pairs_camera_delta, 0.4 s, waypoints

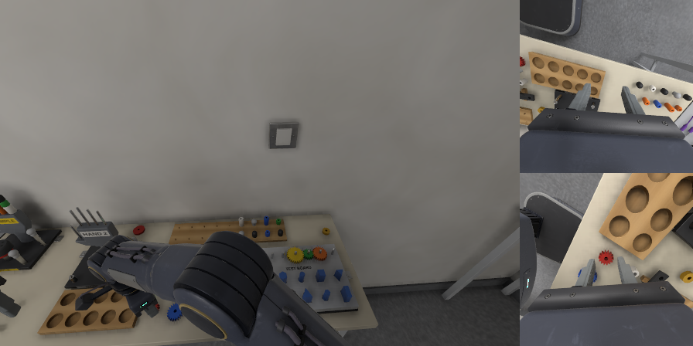R -293 350 565, 0 80 61, -66 -45 60, 41. L -560 297 445, 0 80 60, -97 15 -20, 57. Base. Camera 658, 0 -80 -60

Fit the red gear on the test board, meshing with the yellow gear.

R: position x=+0 y=+16 z=+12 rotation rx=-0.6 ry=-2.1 rz=-1.4 | L: position x=+0 y=+0 z=+0 | base forward=+0 left=+0 turn_left=+0.0
